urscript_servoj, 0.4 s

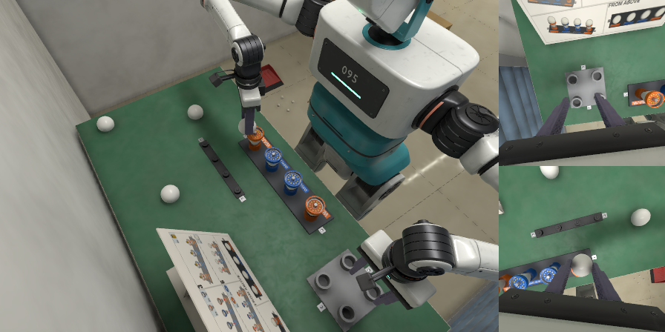R joints 106 51 -101 136 -82 84 -74, 308 -178 131, 0 0 -100, -39 -92 0, 50. L joints 92 83 -83 125 -85 97 -138, 340 360 147, 0 0 -100, 0 -100 0, 64. Torso joints 359. Base. Camera 639 329 848, -30 -44 -85, -84 54 1
servoj([1.8491, 0.8976, -1.7552, 2.3686, -1.4250, 1.4744, -1.2943]) # right
rq_move(156) # right
servoj([1.6098, 1.4496, -1.4567, 2.1849, -1.4791, 1.6916, -2.4024]) # left
rq_move(128) # left
set_torso([0.359])
set_base([0.000, 0.000, 0.0000])

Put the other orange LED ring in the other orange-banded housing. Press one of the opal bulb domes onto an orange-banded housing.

servoj([1.8264, 0.8655, -1.7599, 2.4408, -1.4581, 1.4517, -1.1897]) # right
rq_move(176) # right
servoj([1.6100, 1.4490, -1.4567, 2.1853, -1.4791, 1.6917, -2.4014]) # left
set_base([0.000, 0.000, -0.0004])
